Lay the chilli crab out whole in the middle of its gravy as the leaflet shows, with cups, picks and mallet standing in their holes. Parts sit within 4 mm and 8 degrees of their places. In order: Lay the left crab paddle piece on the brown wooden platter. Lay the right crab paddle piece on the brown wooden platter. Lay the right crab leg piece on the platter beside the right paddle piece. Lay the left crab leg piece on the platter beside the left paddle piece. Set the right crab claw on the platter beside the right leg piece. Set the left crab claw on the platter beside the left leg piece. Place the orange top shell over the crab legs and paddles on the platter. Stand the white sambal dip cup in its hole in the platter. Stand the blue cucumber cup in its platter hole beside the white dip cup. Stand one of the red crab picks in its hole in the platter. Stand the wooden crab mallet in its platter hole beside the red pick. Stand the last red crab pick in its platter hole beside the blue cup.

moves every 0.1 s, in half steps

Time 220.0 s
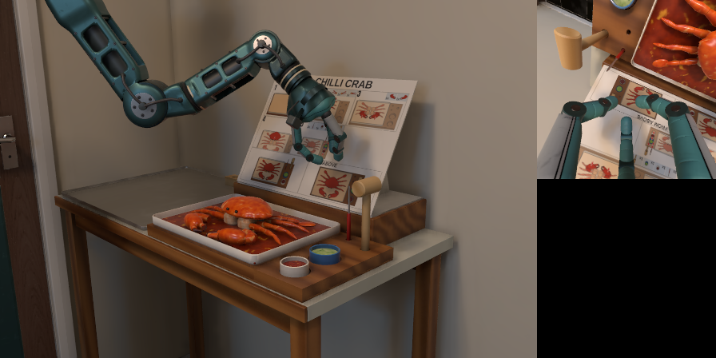C514 R529557535537591519445505583031t500476652i521512652m479512653e436532544

R437502588517508482500t500501500i499500500m501499500
R435502588518506485500t500505499i494497498m505497498
R432500588517506486500t500501500i499499500m501499500
R432500586518506487500t500501499i498499499m502499499
R433500584518504487500t500505499i494497498m506496498
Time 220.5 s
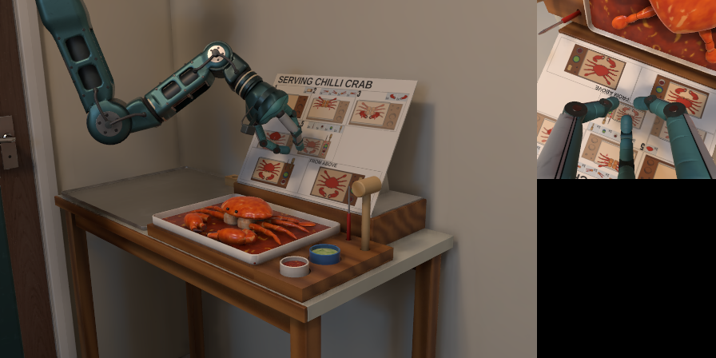C514 R510556562554579529453500588025t500478652i518510651m483510652e413541550

R431498583518502492500t500501500i500500501m501500500
R431498583519500495500t500503499i496498498m504498498
R431498583521498496500t500498501i503502502m496502502
R431496583522498498500
R433494584520498502500
